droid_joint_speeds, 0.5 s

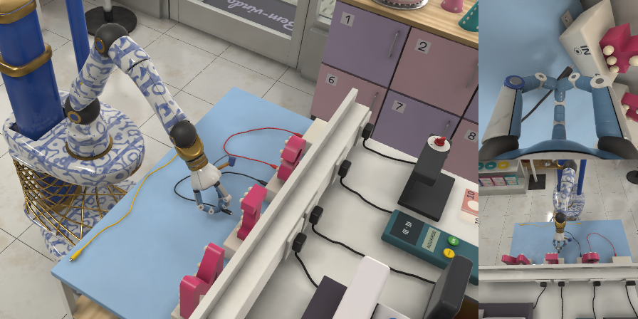R joints -12 20 -23 105 20 20 44, 639 -77 41, 60 -10 -80, 27 -91 31, 1, tips 0 -9 133, 6 3 129, -6 6 133. Torso joints 305. Base. Camera 1065 -895 1225, -30 62 -72, 86 50 8

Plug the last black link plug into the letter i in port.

[0.05, 0.09, 0.05, -0.09, 0.05, 0.00, -0.04, 1.00, 0.000, -0.003, 0.002, 0.004, 0.001, 0.004, -0.004, 0.003, 0.005, 0.000, 0.000, 0.000, 0.000]
